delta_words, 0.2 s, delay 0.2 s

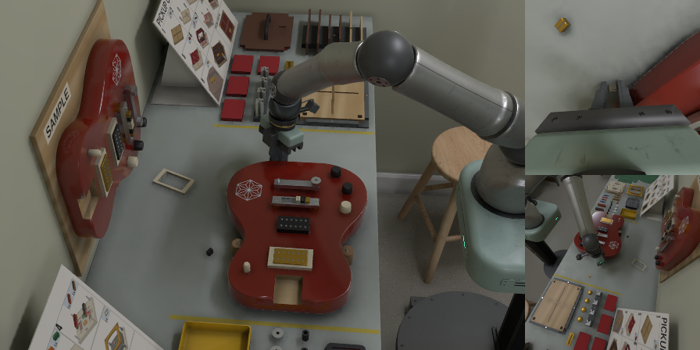R 14 1188 1234, -10 99 -9, 63 0 -78, 19. Base. Camera 1207, -1 70 71, 100 2 0

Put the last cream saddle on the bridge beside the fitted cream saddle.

R right 0 close 19 B500500500
